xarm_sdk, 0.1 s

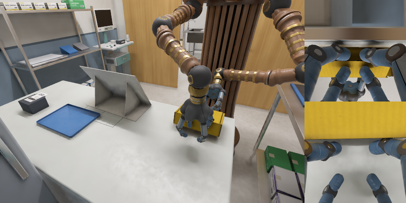R 776 13 56, -11 1 -99, 72 69 -7, 70, tips 0 -45 179, 46 -1 179, 0 44 179, -45 0 179. L 529 34 35, 89 -1 -46, -32 70 -63, 30, tips 0 24 179, 25 0 179, 0 -26 179, -24 0 178. Base. Camera 1330 117 549, -74 -43 -52, -48 87 -4
right.set_servo_cartesian([775.8, 13.4, 56.2, -176.0, -4.6, 133.7])
right.set_gripper_position(303)
right.move_thumb(0.0, -44.9, 178.9)
right.move_index(45.5, -0.5, 178.9)
right.move_middle(0.2, 44.3, 178.5)
right.move_ring(-44.9, -0.1, 178.5)
left.set_servo_cartesian([529.2, 33.8, 35.4, -126.2, 38.4, -114.9])
left.set_gripper_position(133)
left.move_thumb(0.0, 24.4, 178.6)
left.move_index(25.1, 0.0, 179.3)
left.move_middle(0.3, -25.7, 178.9)
left.move_ring(-24.2, 0.0, 178.3)
base.move(0.0, 0.0, 0.0)

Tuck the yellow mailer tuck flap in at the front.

right.set_servo_cartesian([772.2, 12.5, 53.2, -175.8, -4.3, 135.0])
right.set_gripper_position(302)
right.move_index(47.4, -5.4, 179.3)
right.move_middle(0.2, 44.4, 178.5)
right.move_ring(-44.8, 0.0, 178.5)
left.set_servo_cartesian([533.2, 35.0, 31.6, -126.8, 38.6, -114.8])
left.set_gripper_position(120)
left.move_thumb(0.0, 25.0, 179.3)
left.move_index(24.9, 0.2, 179.4)
left.move_middle(0.3, -22.2, 177.9)
left.move_ring(-23.9, 0.4, 178.3)
base.move(0.1, 0.0, 0.0)
